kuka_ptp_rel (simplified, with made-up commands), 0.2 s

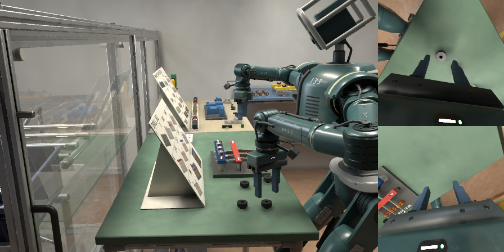R joints 100 96 -89 127 -85 99 57, 301 -400 135, 0 -1 -100, -42 -91 1, 56. L joints 73 71 -79 136 83 -91 4, 313 257 54, 0 0 -100, 87 50 0, 53. Torso joints 369. Base. Camera 505 1224 493, 3 -97 -24, -100 -2 -4

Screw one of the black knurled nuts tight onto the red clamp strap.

L: PTP_REL {A1 -2.55, A2 -0.40, A3 -1.62, A4 -0.53, A5 -3.49, A6 2.22, A7 0.08}
